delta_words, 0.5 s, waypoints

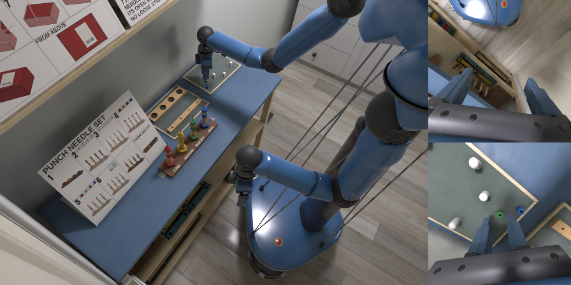R -12 1082 1107, 0 100 0, 17 0 -99, 29. L 121 1007 466, 0 100 0, -1 0 -100, 94. Base. Camera 1143, 2 84 55, 100 -3 0

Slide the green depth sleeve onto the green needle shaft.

R right 2 down 37 L right 0 B500500500
